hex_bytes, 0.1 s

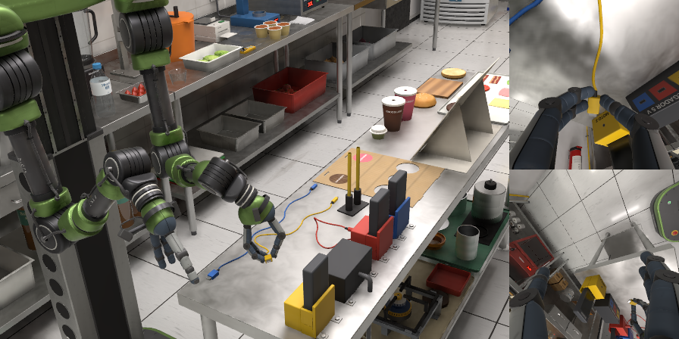R -206 737 985, 26 95 -18, -51 29 81, 126, tips 0 -75 146, 12 74 147, -12 74 147. L -29 885 1220, 17 95 -25, 98 -16 9, 10, tips 0 16 145, 12 -8 146, -12 -14 146. Base. Camera 965, -3 47 88, 100 7 0

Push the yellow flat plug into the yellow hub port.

80080080080080080000080080080080080080080080080083889E7FA7ED82D716FFF800800800800800800800800800800800800
